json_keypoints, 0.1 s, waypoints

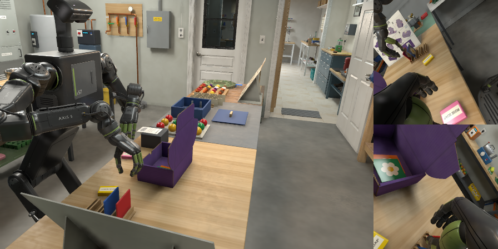R 428 -267 131, -6 -17 -98, 93 35 -11, 24, tips 15 28 124, 21 66 126, 4 66 125, -12 66 121, -28 69 109. L 256 56 107, 0 0 -100, -19 98 0, 68, tips 15 -5 125, 21 -88 126, 4 -88 125, -12 -89 121, -27 -89 109. Base. Camera 853 -1035 617, -26 90 -34, 96 28 3
{"right": {"points": [434.7, -246.8, 249.1, 407.5, -274.6, 133.5, 448.0, -259.3, 128.5], "thumb": [14.8, 27.6, 124.2], "index": [20.9, 65.9, 125.5], "middle": [4.3, 66.4, 125.3], "ring": [-12.4, 66.4, 121.5], "little": [-27.6, 68.6, 109.1]}, "left": {"points": [255.7, 56.0, 227.3, 247.5, 99.3, 107.2, 264.0, 12.7, 107.3], "thumb": [14.7, -5.1, 124.6], "index": [21.0, -88.4, 125.8], "middle": [4.2, -88.2, 125.4], "ring": [-12.4, -89.0, 121.3], "little": [-26.8, -88.8, 109.3]}, "base": [0.0, 0.0, 0.000]}

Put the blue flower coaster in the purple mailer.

{"right": {"points": [413.4, -343.9, 252.2, 390.9, -352.2, 132.6, 434.8, -350.4, 132.3], "thumb": [14.7, 27.7, 124.2], "index": [20.9, 66.8, 125.5], "middle": [3.4, 66.7, 125.3], "ring": [-12.4, 66.3, 121.5], "little": [-27.3, 69.3, 108.7]}, "left": {"points": [255.4, 55.9, 227.3, 247.5, 99.1, 107.3, 263.7, 12.2, 107.4], "thumb": [14.8, -4.5, 124.6], "index": [21.0, -88.6, 125.8], "middle": [4.2, -88.4, 125.5], "ring": [-12.4, -89.2, 121.3], "little": [-27.4, -91.2, 108.4]}, "base": [0.3, 0.0, 0.000]}
